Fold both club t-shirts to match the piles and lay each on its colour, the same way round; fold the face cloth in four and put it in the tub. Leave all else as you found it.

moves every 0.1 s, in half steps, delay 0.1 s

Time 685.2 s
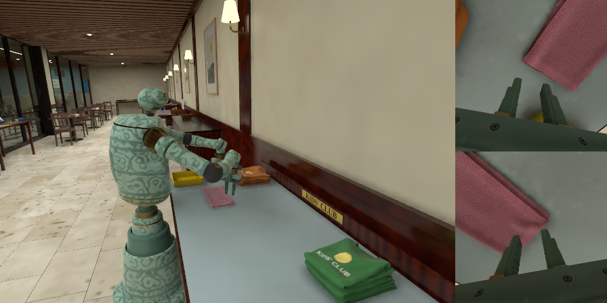C513 R500649610490599500591509459031e482594542 L482645678491600496421491439030e427587721

R485494497499536496500 L486488508502482496500
R485494497499536496500 L486490508503482498500
R486496495498536497500 L488490507503482498500
R486496495498536497503 L489490506503484498500
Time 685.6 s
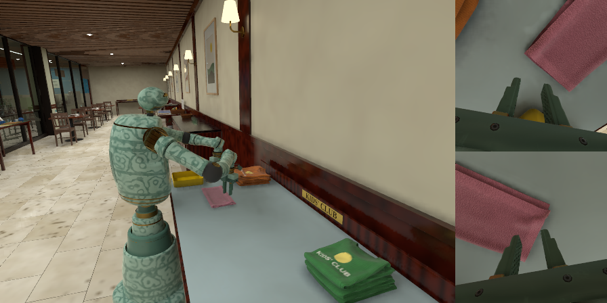C513 R497649609493600502577506436031e481593539 L479643680494600497430494429033e424585725

R486496498498534497500e495502494 L488490507502484496500
R485496497498532497500 L488490507502484496503
R486496498498532497500 L488490507503484498500
R489498496498530497500 L489492506503486498500
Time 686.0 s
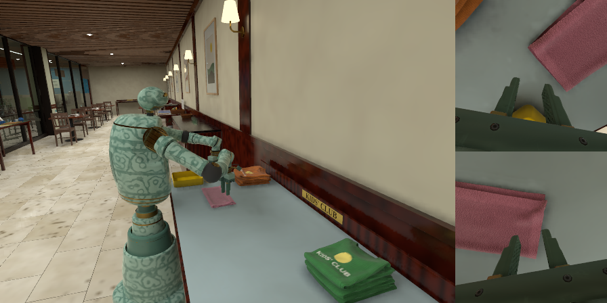C513 R494648609496600501559503419034e481592537 L477641681498600498439497421036e422584728

R489498496499528496500 L491492505502486499500
R490496497500526497500 L491492505502486499500
R489496499499522498500 L492492506502488499500
R490496497499520498500 L494494505500490497500
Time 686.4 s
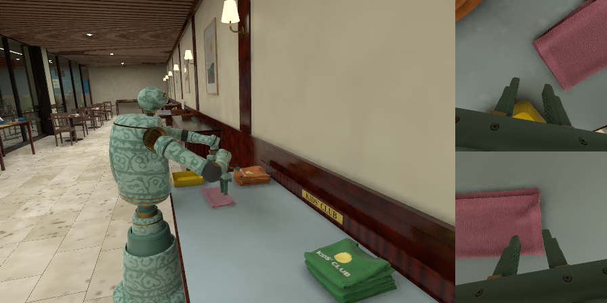C513 R492647608499600501541501409034e481591536 L475639683499600499448499415036e421582730

R492498499499518498500 L492494503500492497500
R494498499499516498500 L494494502502494499500
L496496501502496499500
R497498500
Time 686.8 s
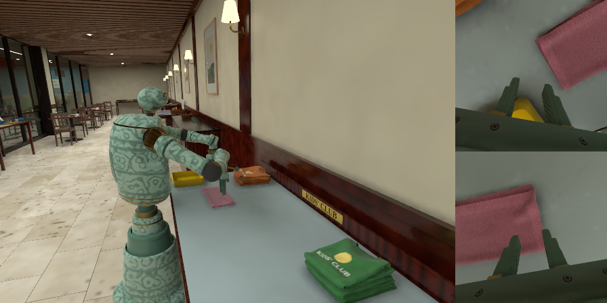C513 R490647608500600500529500404034e481591536 L474638683500600500453500412036e419581732

hold
hold
R499512496503500500503
R501524492506500501500 L500500500
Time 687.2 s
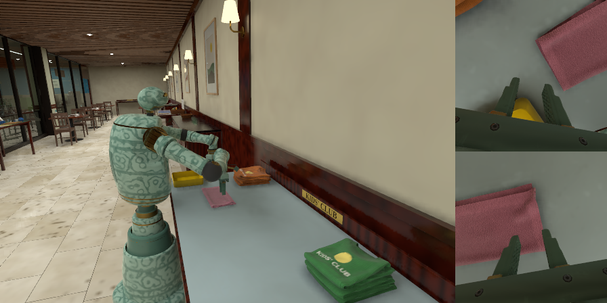C513 R490647608500600500529500404034e481591536 L474638683501600500453501412036e419581732

R501534492510500503500
R500540493512500503500
R498544494510500503500
R498542497508500501500
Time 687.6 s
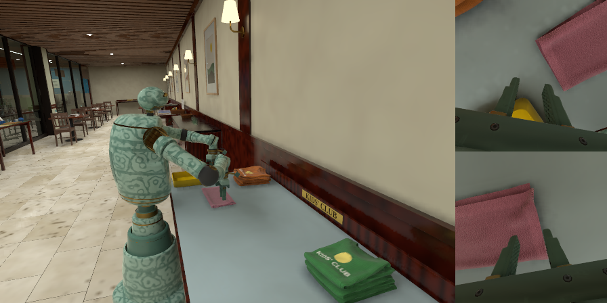C513 R490655606498600507529507405037e477594532 L474638683501600500453501412036e419581732

R497538500506500501500
R498530501504500502500
R498516501503500500500
hold
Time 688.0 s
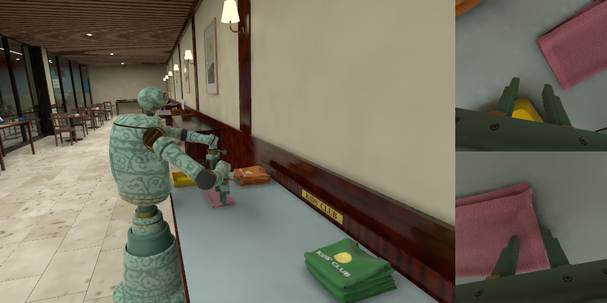C513 R490662606496599510529511405037e474598531 L474638683501600500453501412036e419581732

hold
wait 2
R500500500
R500504500
R498506501
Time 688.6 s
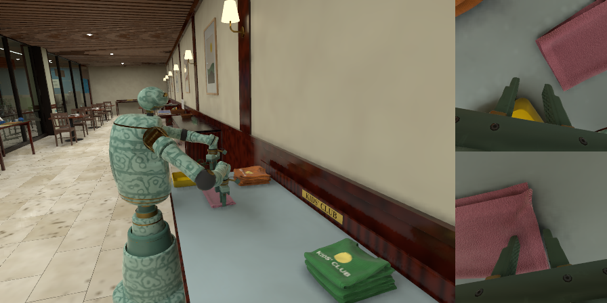C513 R490663606497599511529511405037e474598531 L474638683501600500453501412036e419581732

R498506501
R498506501
R498506501
hold
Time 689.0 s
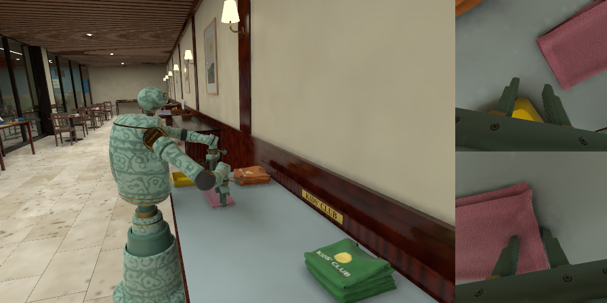C513 R490664606497599511529511405037e474599531 L474638683501600500453501412036e419581732

R499504498
hold
R499506498
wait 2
R498506501498500501496
hold
R498506501499500498493
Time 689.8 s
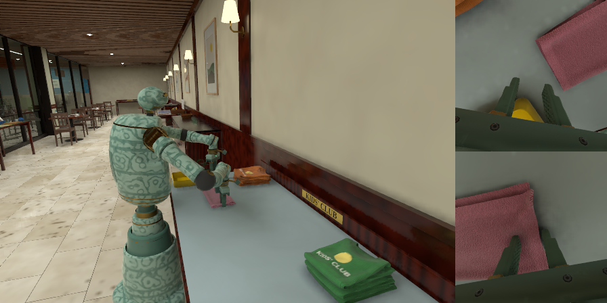C513 R490664607496599511529512405033e474599531 L474638683501600500453501412036e419581732

R497506502
R497506502498500501495
R498506504498500501500
R497506502497500500495
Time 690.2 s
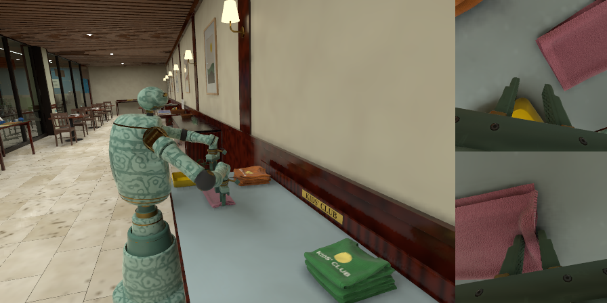C513 R490664607497599511529512405022e474599531 L474638683501600500453501412036e419581732

R497506502
R497506502500500500495
R498506504
R497506502498500501494
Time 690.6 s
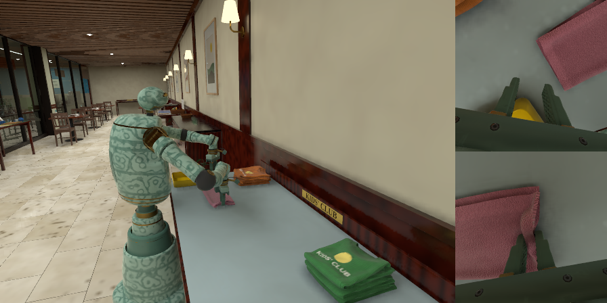C513 R489664608497599512529512405014e474600532 L474638683501600500453501412036e419581732

R497504502
R498506504
R498506504
R498504504500500500494
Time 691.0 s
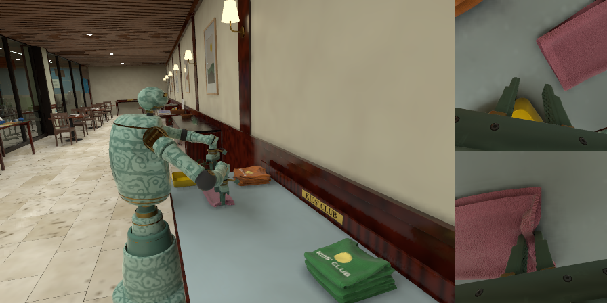C513 R489664609496599511529512405012e474600533 L474638683501600500453501412036e419581732

R496506505
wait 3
R497504500
hold
hold
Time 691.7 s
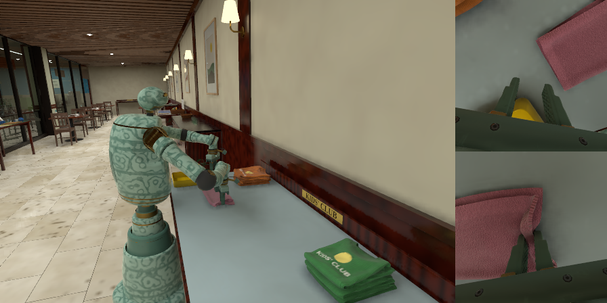C513 R489664610497599511529512405011e475600533 L474638683501600500453501412036e419581732

R496496501 L490496507
R497486502497500500500 L482492516500500500503
R497478502 L476488521
R496472505 L471488525
R496468508496498498500 L468486527
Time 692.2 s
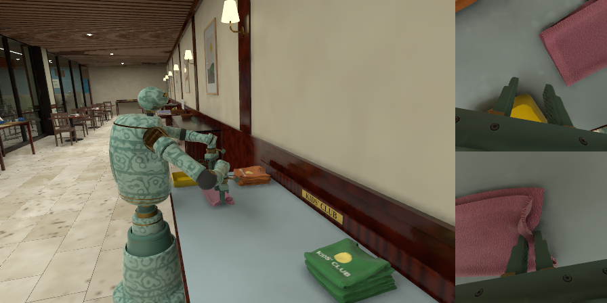C513 R489661610497599510529511405011e476599534 L471637686501600500453501412039e416580735

R496466511494500499500 L465486530
R495462516493500498500 L460486533
R493462520493500498500 L457484536500500503500
R491462525493500498500 L455482537
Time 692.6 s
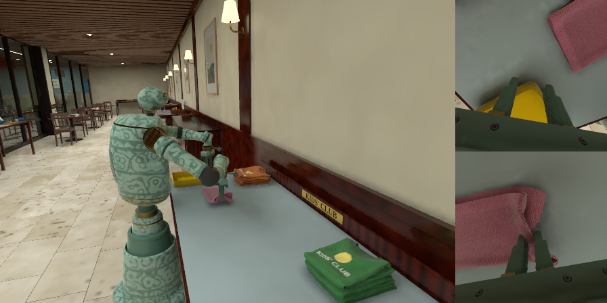C513 R488654612498600507529507405011e479596537 L464634693501600500453501412039e409578741

R491462527492500499500 L455482540
R490462530490500497500 L453482541
R490464533489500496500 L452482539
R488470534489500496500 L452482539
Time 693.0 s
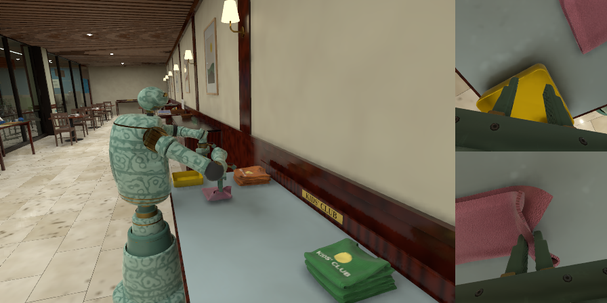C513 R486646618500600501530501404011e484592545 L454630701500600500453500412039e398574747

R488474537490500497500 L455480540
R488476537490500497500 L455482540
R488480537490500497500 L458484537
R490484536490500497500 L458484535
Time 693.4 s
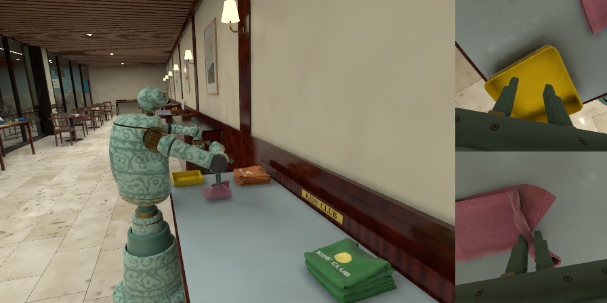C513 R484640626502600493530493405011e488586557 L445627710500600500453500412039e385570751

R488486534490500497500 L462484532
R489490531492500496500 L466486528500498500500
R489492529493500498500e500494546 L470488526
R492494526494500499500 L474490522
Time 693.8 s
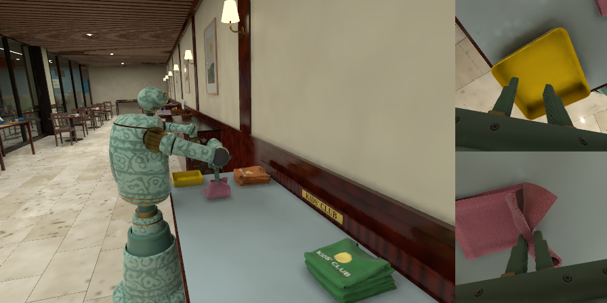C513 R482638633504599486529486405011e490582569 L437624716500600500453500412039e374567753

R491496522496500498500 L479492516
L487494510
R498498504
hold
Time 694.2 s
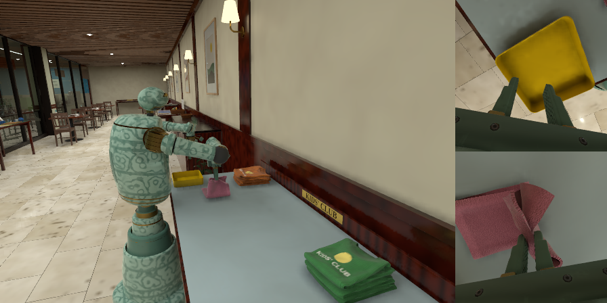C513 R480637638506598483529482406011e489581575 L433622720500600500454500411039e368566753

R500500500
hold
hold
hold
hold
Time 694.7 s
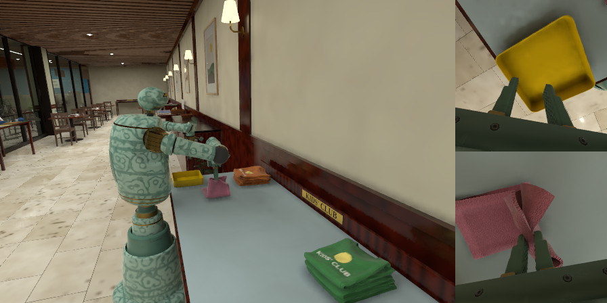C513 R480637638505598483529483406011e489581575 L433622720500600500454500411039e368566753

R501500494 L502500496 B500501502
R501498489498502501500 L507498492500502500500 B500501504
R502498483498504501500 L514498489500504500500 B500502507
R507500477500506500500 L518500484500504500500 B500504511
R508500471500506500500 L521500479498506501500 B501505514
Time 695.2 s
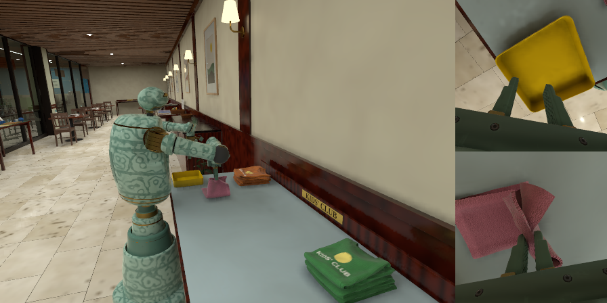C513 R480637637505598483529482406011e490581575 L433622720500600500453500412039e368566754

R506498468500506500500 L526500478500506500500 B501505516
R508498461500506500500 L530500474500508500500 B501506518
R510500454500508500500 L534498469500508500500 B500507520
R510500454500510500500e502502453 L534498469500508500500 B500508521
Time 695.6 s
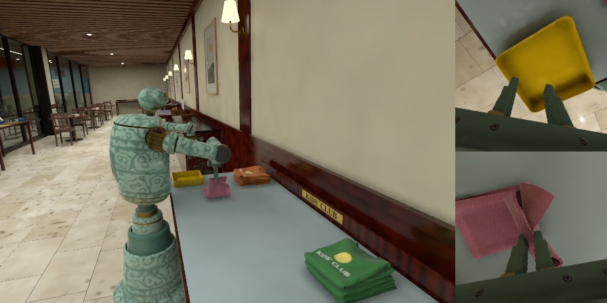C513 R480637637505598483529483406011e492580576 L433622720500600500453500412039e369568755

R509500453498510501500e502502453 L536500468500510500500 B501508523
R511498451497510500500e502498453 L537500466500510500500 B501508523
R511500451499508498500 L539500465500508500500 B501508523
R511500451500508500500 L537498466500508500500 B500508523
